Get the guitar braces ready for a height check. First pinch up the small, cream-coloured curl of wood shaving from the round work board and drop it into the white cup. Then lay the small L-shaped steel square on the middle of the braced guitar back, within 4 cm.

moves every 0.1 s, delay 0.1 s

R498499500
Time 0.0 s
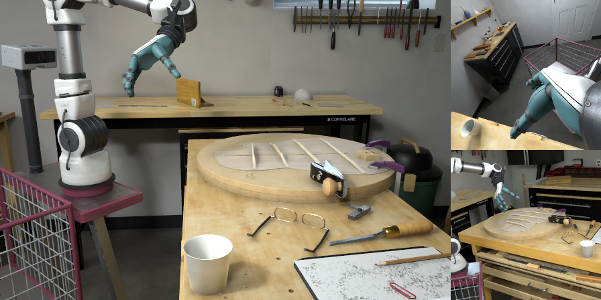C515 R458523488524567430403524491096t515488623i521606624m504606625r487607622e384466559

Rm500498500
Ri498500500m500481499r500489501
Ri496500500m500456485r500458494
Ri495500500m502445462r502437467
Rm502459456r503450448
Ri498500500m502483469
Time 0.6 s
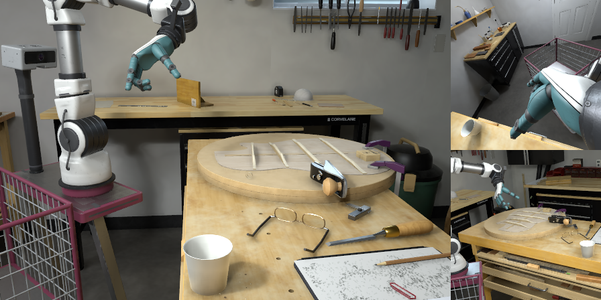C515 R458523488524567430403524491076t515488623i517605624m505552599r488550602e384466559

Rr501496479
Rm500499494r500499493
Rt500501500i500499500m500500496r500500495
R503501501500498501500t500512501i500489501m500500497
R510507504501495502500t500514501i500488501r500501498
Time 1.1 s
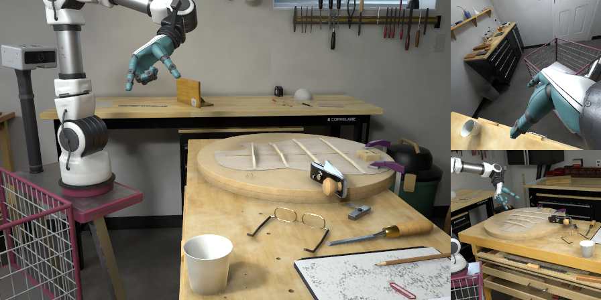C515 R458523488524567430403524490070t515489623i516604624m506544575r490540567e384466559

R519514508502490504500t500515501i500485501
R527520511502486505500t500513500i500486500
R533524513502484506500t500513500i500487500
R535525513502483507500t500513500i500488500
R535525513503482507500t500512500i500488500
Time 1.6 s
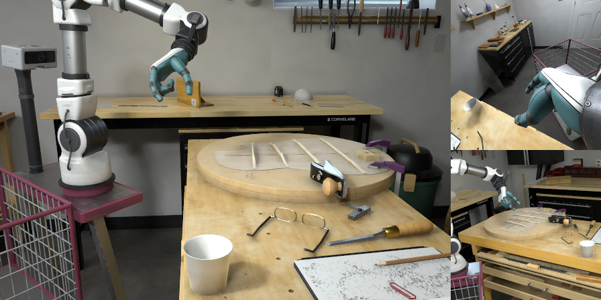C515 R471533493532571438406516471036t515512624i516581625m506544575r490540566e391466556

R535525514503482507500t500509500i500495500
R536526514503482507500t500502500i500495500
R536525513503483506500t500502500i499497500
R535525513503483506500t500502499i500496499
R535525513503482507500t501513497i501488497m500500497r500500498
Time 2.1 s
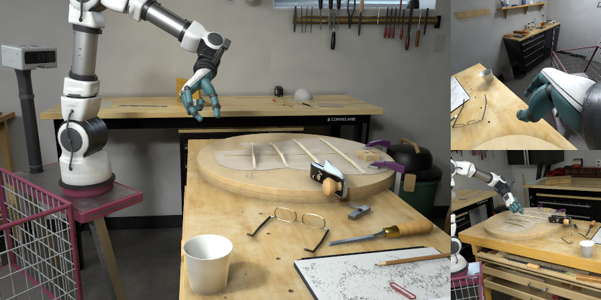C515 R491547500539579453418507444021t515521624i515571625m506544575r490540566e405467552

R533528511503482507500t500504499i500496499m500500499r500500499
R531530508502482507500t501509498i501491498m500500498r500500498
R526532504502483506500t499494502i499507502m500500502r500500501
R521534501503483506500
R514531498503486505500
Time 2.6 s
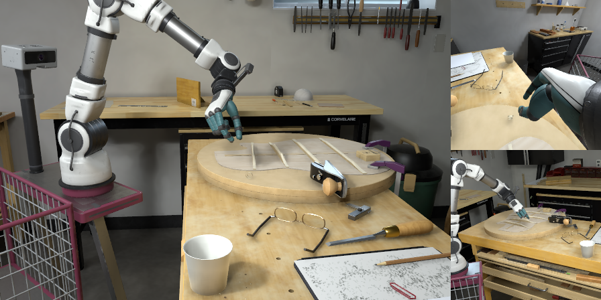C515 R508564505541586469438501421012t516527624i516566625m506543573r490540565e419471549

R508522497502490504500r500500501
R504512497501494502500e508503493
R501505498
R499501499500499500500
hold
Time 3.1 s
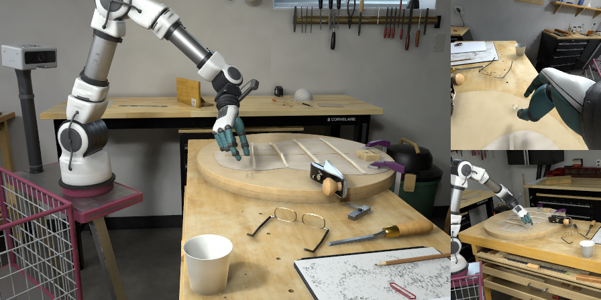C515 R512573504540589477449500414019t515523625i515570626m506544574r490540566e426473546

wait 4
R498497500
R497497500
hold
hold
hold
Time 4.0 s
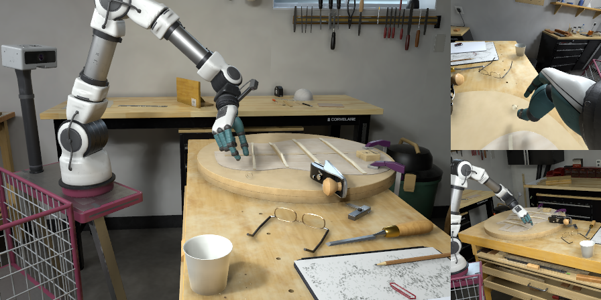C515 R511573504540589477450500414019t515523625i515570626m506544574r490540566e425473546

R501507495
R504515491t500502500i500499500
R506519490t500506499i500495499m500500498r500500499
R506517492t500503500i500497500m500500499r499500500
R506516494t500505499i500496499r500500499
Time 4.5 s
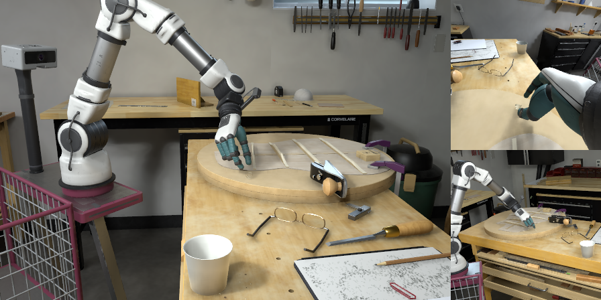C515 R514579501540589477450500414015t515526624i515568625m506544573r490540566e430475544

R505515495t500499500i499501500m500500501r500500501
R503509497t500499500i499500500
hold
hold
Rt500504500i500496500
hold
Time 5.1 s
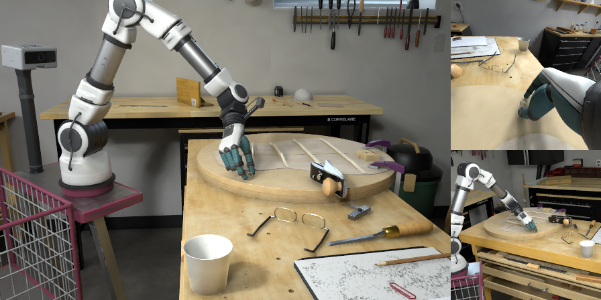C515 R516585499540589477450500414014t515527624i515568625m506543574r490540567e435477543

Rt500504500i500495500
Rt500504500i501495500
Ri501495500
Rt500504500i501495500
Rt500504500i500495500
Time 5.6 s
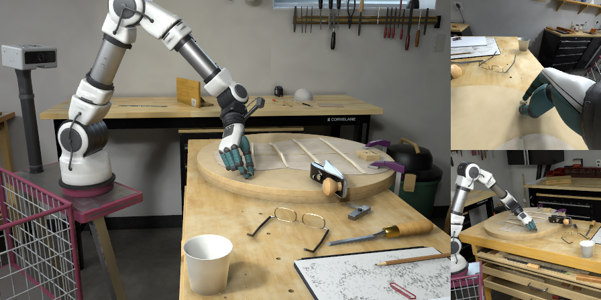C515 R516585499540589477450500414004t515533624i516560625m506544574r490540567e435477543

Rt500502500i500497500
Rt500503499i500496499m500500499r500500499
Ri501496498m500500497r500500497
R499497500t500506498i501494498
R499491500m500500497r500500497
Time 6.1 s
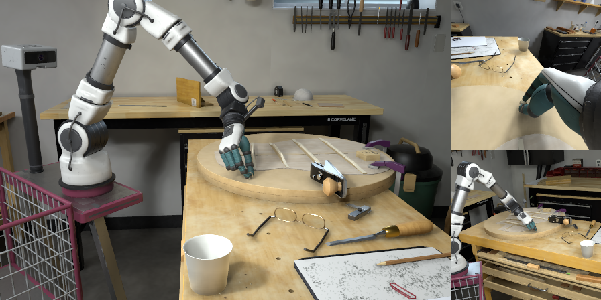C515 R516585499540589477450500414003t515533624i516558625m506544572r490540565e435477543

R498485499m500500497r500500497
R498479498
R498476497
R498476496
R497480495
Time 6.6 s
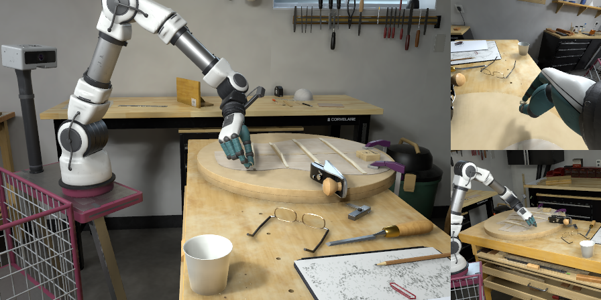C515 R516576498540589477450500414002t515534624i516558626m506544569r490540561e431475544

R498486496
hold
hold
hold
R496495491499498500500
R494490480497497501500
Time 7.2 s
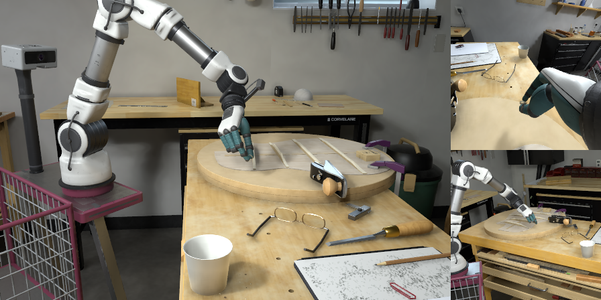C515 R515572497540589477450500414002t515534624i516558626m506544569r490540561e428474544

R492487466496496503500
R490487456495494504500
R488491449495493504500
R487494448494493503500
R488497446494493503500
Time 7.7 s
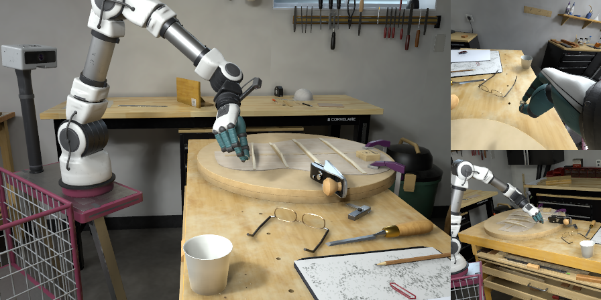C515 R511568479537589474458492410002t515534624i516558626m506544569r490540561e424473541

R488498445494493504500e501503482
R487499446494493504500
R487498446494493504500
R487498446494493504500
R488498446493493503500
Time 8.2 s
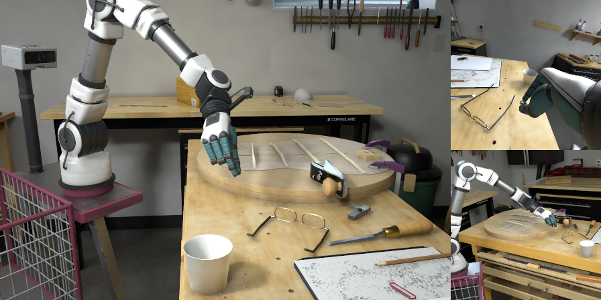C515 R505567451534589470470480407002t515534624i516558626m506544569r490540561e424474533

R487498446493493503500
R487499446494493504500
R488498446494493504500
R488498447494493504500e505511474
R487498446494494503500e504512472
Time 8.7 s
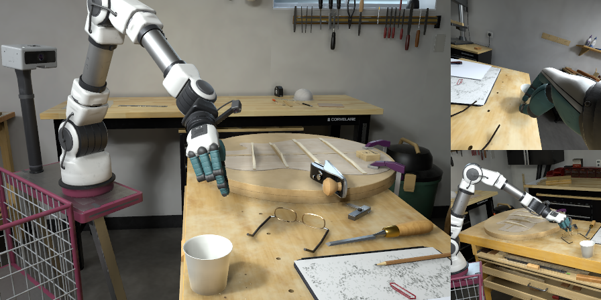C515 R499567423531588465485468406002t515534624i516558626m506544569r490540561e427478523

R487499446494493503500e504514471
R489505451494493504500e504515470
R489510456493493504500
R493516472494494503500
R496517488496496501500
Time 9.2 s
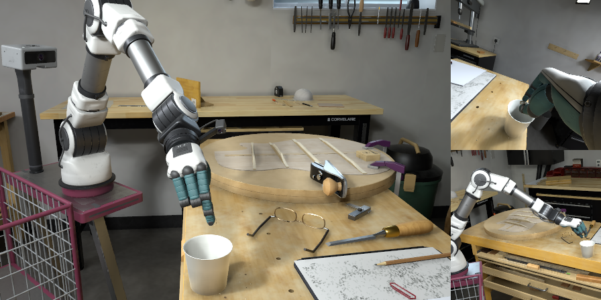C515 R492570397529587460499458409002t515534624i516558626m506544569r490540561e428485508

R498512497498498500500
R499504499499499500500
R499499500
hold
Rt501504499i501496499r500501499
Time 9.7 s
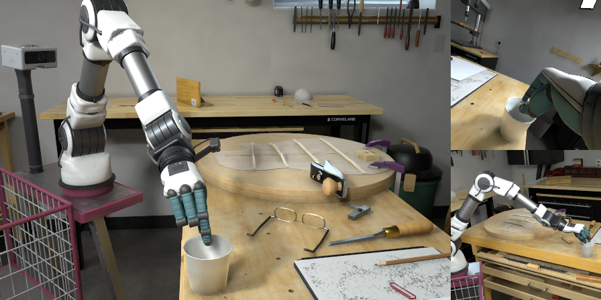C515 R492575394529586458503455411002t515534624i516558626m506544569r490540561e428488503

Rt500501500i500499500r500501500
Rt500499500i500501500r500499500
Rt500497500i500503500r500499501
Rt500495500i499505500
Rt500493500i499508500m500500502r500500502
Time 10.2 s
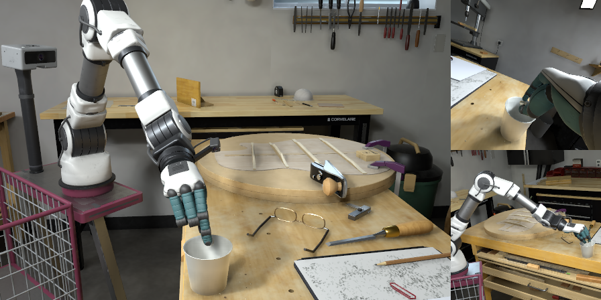C515 R492575394529586458503455411005t515532624i516560626m506544569r490540561e428488503

Rt500496500i499506500m500499503r500500503
Rm500499503r500500503
Ri500501500m500500502r500500503
Rm500500502
R500497501
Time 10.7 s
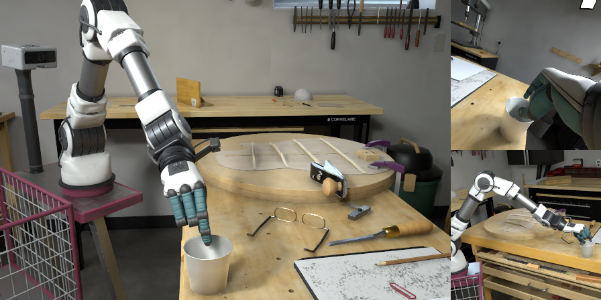C515 R492575394529586458503455411013t515527624i515567626m506543572r490540565e428488503

R505492505501499502500
R513486511501497504500t500495500i500505500
R525484520501495506500m500501501
R534488528502495508500e522499524
R542492534503494509500e525501524
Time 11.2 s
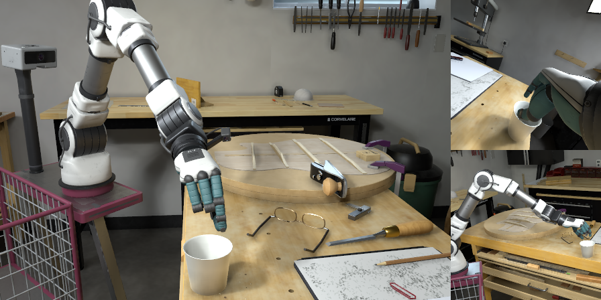C515 R499571400525588460510457410020t515523624i515571626m506543574r490540566e431487508

R543495535503494509500e522504519
R543498534502494509500e517505511
R544499535502494509500
R543499534502494509500
R544498536503493509500
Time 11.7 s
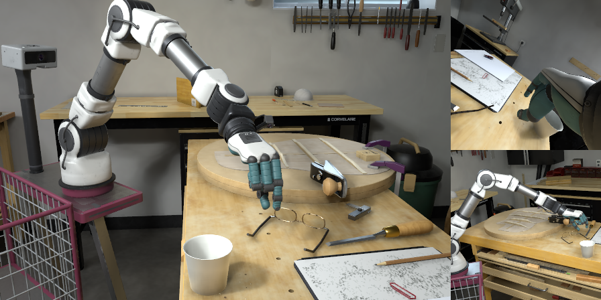C515 R522570417514593467526464411021t515522624i515572626m506544575r490540566e441488516

R543498535503493509500
R543498535502493509500
R544498535502494509500
R543498535502494509500
R545498536503493509500
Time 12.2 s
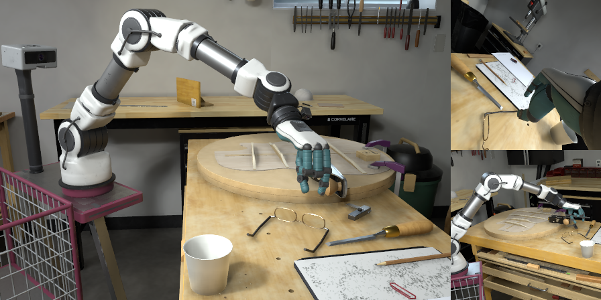C515 R546570435502596472541473413021t515522624i515572626m506544575r490540566e449494516

R543498534503493509500
R544499535502494509500
R544499536502494509500
R544499535502494509500
R542501533502493509500
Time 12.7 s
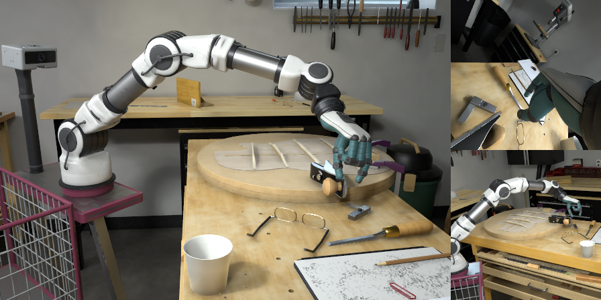C515 R569570453489596476555486417021t515522624i515572626m506544575r490540566e464508516

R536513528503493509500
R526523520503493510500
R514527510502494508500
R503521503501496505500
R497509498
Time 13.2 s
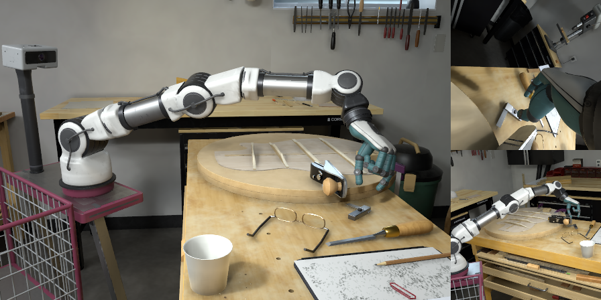C515 R583580464476595479565499424021t515522624i515572626m506544575r490540566e483536520

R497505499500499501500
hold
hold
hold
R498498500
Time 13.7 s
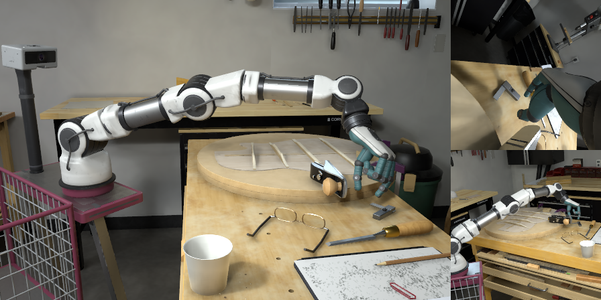C515 R583582463475594479566501425021t515522624i515572626m506544575r490540566e483537519

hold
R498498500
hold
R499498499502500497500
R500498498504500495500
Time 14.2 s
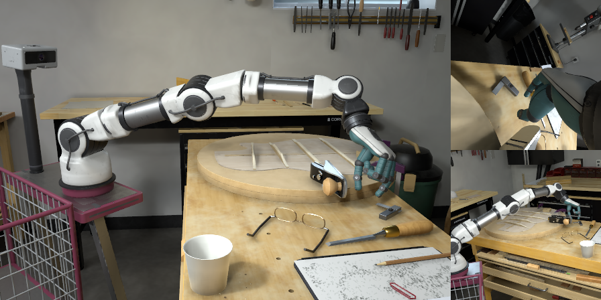C515 R583582463475594479566500425021t515522624i515572626m506544575r490540566e483537519

R501496495507500492500
R503496495510501489500
R502496492511501487500
R503498493512501486500
R503497492512500486500
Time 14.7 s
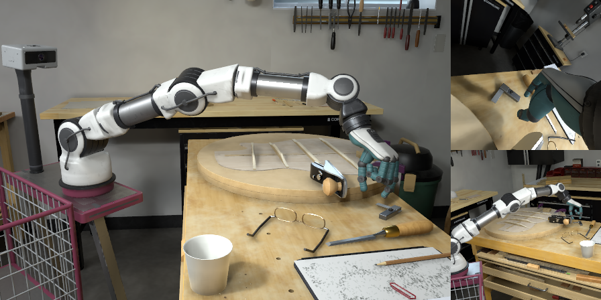C515 R586582461492599493565500424021t515522624i515572626m506544575r490540566e478532513

R504498492512500486500
R504499492513501486500
R504499493513501486500e488498482
R504499492512501486500
R503499493511501487500
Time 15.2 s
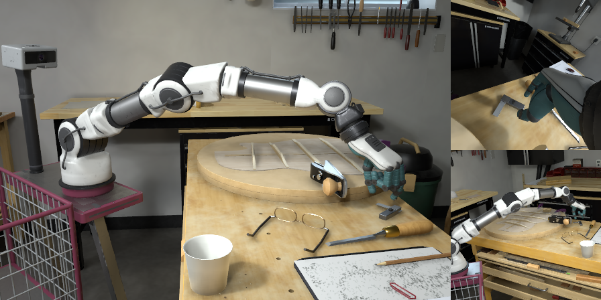C515 R590582458517598514564500423021t515522624i515572626m506544575r490540566e471529503

R502500494509500490500e490506480
R501499496506500492500e492507484
R500498498503500495500e496506490
R499498499
R498498499501500499500
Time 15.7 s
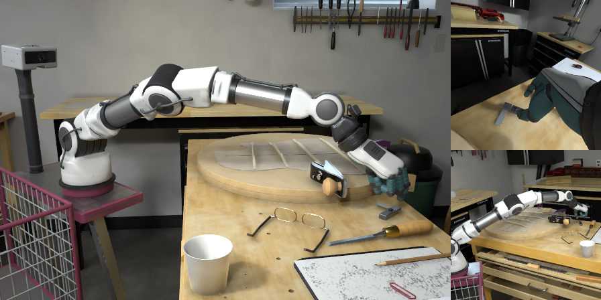C515 R592582456530592525564500423021t515522624i515572626m506544575r490540566e466529495

hold
hold
hold
R502507503
R505515506t501502500i500497500
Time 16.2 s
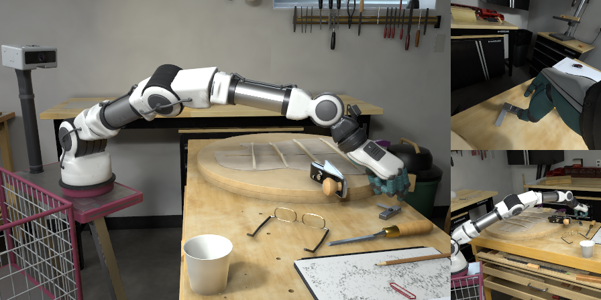C515 R592582456531592525564500423021t515522624i515572626m506544575r490540566e465529494

R506520507500499500500t501507499i501493499m500500499r500500499
R504517506t500502500i500498499m499500500r500501500
R504516505
R504514505i499502500r500500501
R502508503
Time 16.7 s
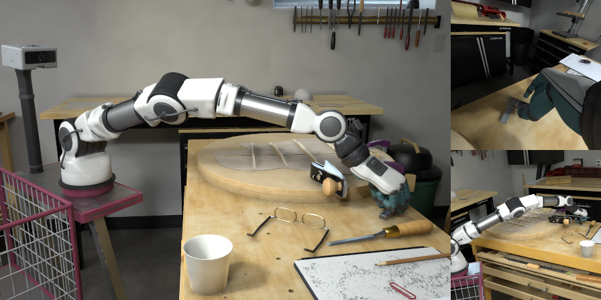C515 R595593459530592526565500424016t515525624i516569625m506544574r490541566e468534495

Rm501500500
hold
Rt500505500i500496500
hold
Ri500496500
Rt500504500i500496500
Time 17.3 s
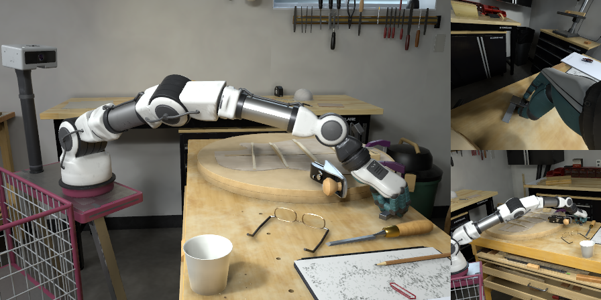C515 R596594460530592526564500424012t515528624i515566625m507544574r490540566e469536495

Rt499504500i500496500
Rt499504500i500496500
Rt499505500i500496500
Rt499501500i500499500
Rt500505499i501496499m500500499r500500499
Rt500509497i501492497m500500497r500500497
R498497500t501512496i502489496
R498491500t500512496m500500497r500500497
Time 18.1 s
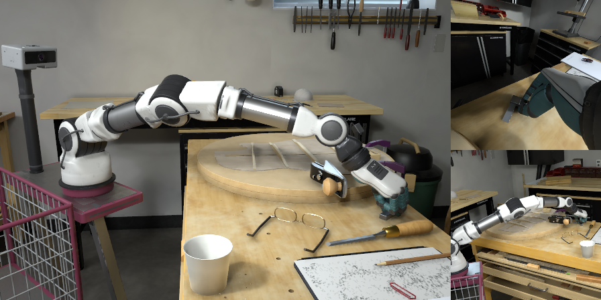C515 R596594460530592526564500424006t516532625i516561625m507544573r490540565e469536495

R498482500t500509497i501493498m500500497r500500497
R498473500t500505499i500496499m500500497
R498469500m500500497r500500497
R499470500t501506499i501494499m500500497r500501498
R499474500t501508498i501493498m500500497r500501498
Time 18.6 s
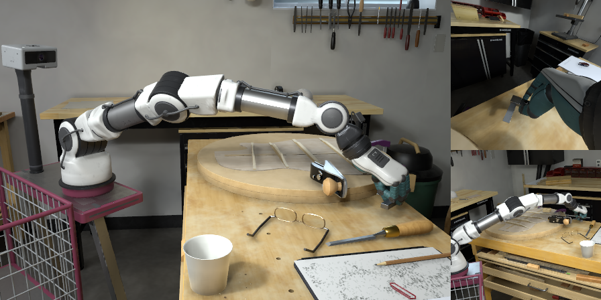C515 R596585459531592526564500423006t515532624i515561625m507544569r490540561e469533496

R498484500t501509498i501491498m500500497r500501498
Rt501510497i501490497m500500497r500501498
Rt501511497i502489497r500501498
Rt501512496i502489496m500501498r500501498
R498496502
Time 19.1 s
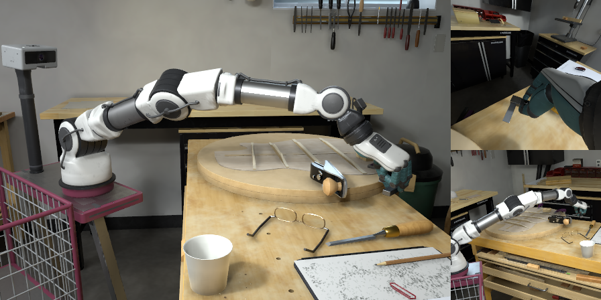C515 R596579459531592526564500423005t515533624i515561626m507544564r490542557e469532497

R495489507500502500500r500501499
R491480515500505500500
R485472528500508500500e487457519
R480469539500510500500e483447529
R476474547500511500500e482446536
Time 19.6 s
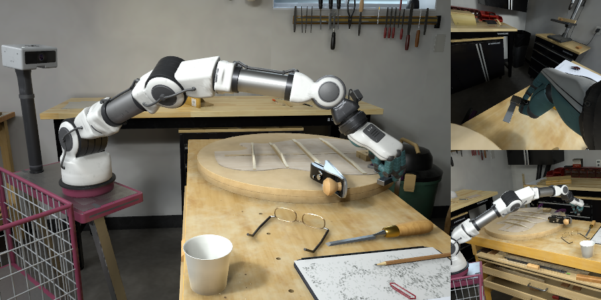C515 R593573465532592524560500420005t515533624i516561625m507545563r490543556e465522501

R474484549500512500500
R473492552500511500500
R472495553500511500500
R472497553500511501500
R473498553500511501500
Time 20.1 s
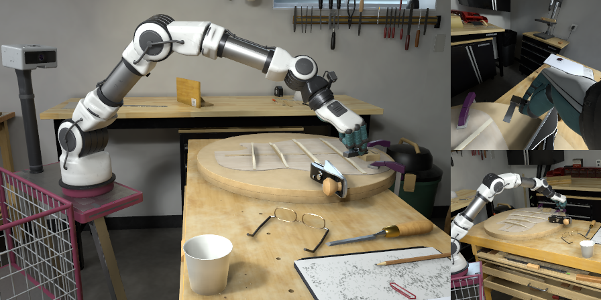C515 R581566491537591517542499409005t515533624i516561625m507545563r490543556e456496522

R473498554500511500500
R473498553500511500500
R472498555500511501500t502511497
R472498554500511501500
R474498553500510500500
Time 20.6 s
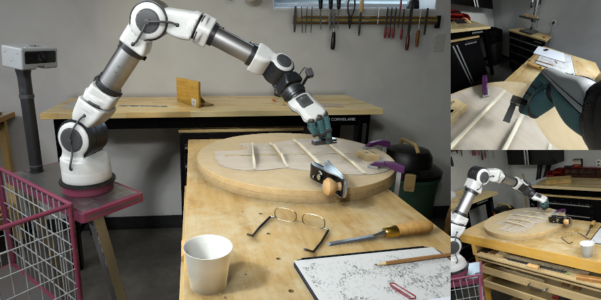C515 R568566519539592509524499403005t515533624i516561625m507545563r490543556e449485542

R474499555500510500500
R475504551500510501500
R477511545501510501500
R485523529
R493532512500502500500
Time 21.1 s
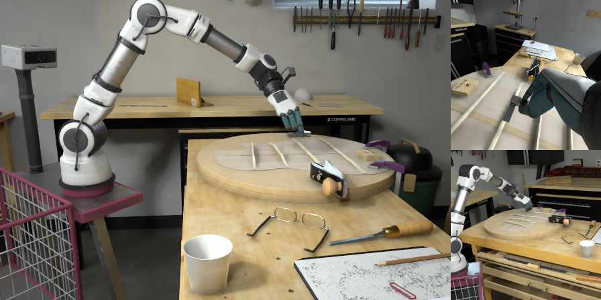C515 R557568545540592502506500400006t516533624i516561625m507545563r490543556e446482555

R498530502
R498522501
R498514500t501510497i501490497
R498512500t501507498i501494498
R499506499t501505499i500495499m499499501r500499501
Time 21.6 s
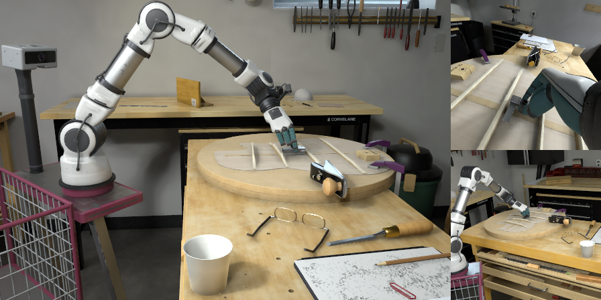C515 R555582548540592501504500400006t516533624i516561625m507545563r490543556e451486558

Rt501506499i501494499m499499502r500499502
Rt501507498i501492498
Rt501509498i501491497r500500501
R499499500t501507498i501493498m500500499r500500499
Rt500502500i500498500r500500499
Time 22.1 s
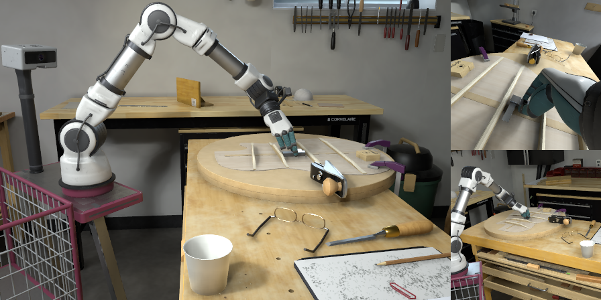C515 R555584548540592501504500400005t516532624i515561625m506544565r490542558e452486558

Rt500499500i500502500m500500499
Rt500496500i500503500m500500501
Rt500494500i500505500m500500501
Rt499491500i499506500m500500502r500499504
Rt499492500i500504500m500497504r500499505
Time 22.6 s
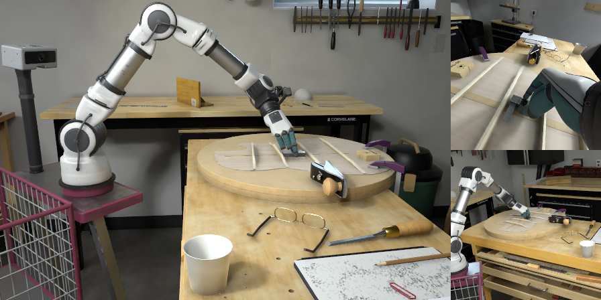C515 R555584548540592501504500400009t516530624i515565626m506544564r490542557e452486558

Rt498493500m500499507r500499505
R498497500m500501505r500499505
R497489500m500501503r500499504
R496479500t499492500i500506499m500500502
R493470500t500486500i500515500m500500502
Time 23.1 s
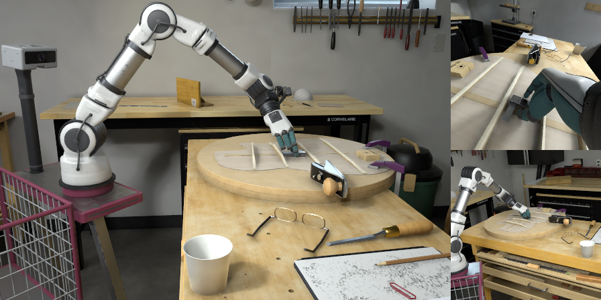C515 R555583548540592501504500400019t515522624i515569626m506543571r490540564e451486558

R489465500t500489500m500500502r500500501
R482459500m500501502
R476456501
R473456501m500500501
R475461500
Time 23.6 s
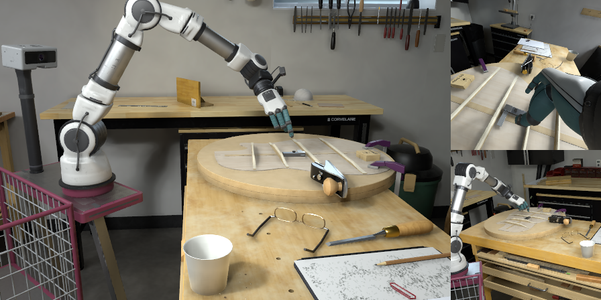C515 R548565548540592501504500400039t515510624i515584626m506544574r490540566e439478557

R481468499
R487478500
R492488501
hold
hold
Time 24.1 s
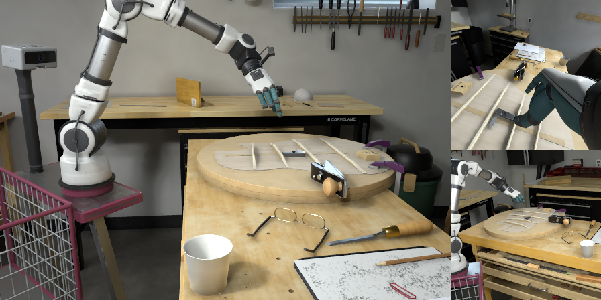C515 R540552548540592501504500400039t515509624i515584626m506543574r490540566e427473557

hold
hold
hold
hold
hold
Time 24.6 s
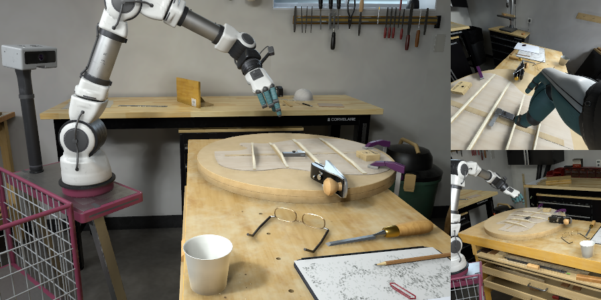C515 R540552549540592501504500400039t515509624i515584626m506543574r490540566e427473557

hold
hold
hold
hold
hold
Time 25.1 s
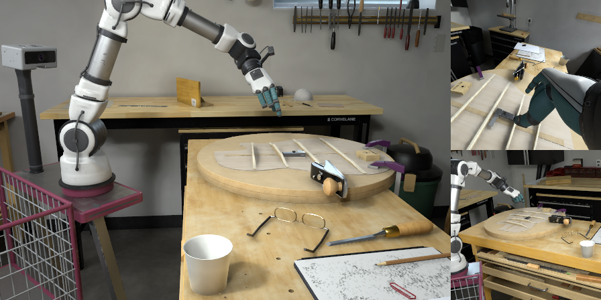C515 R540552549540592501504500400039t515509624i515584626m506543574r490540566e427473557

done
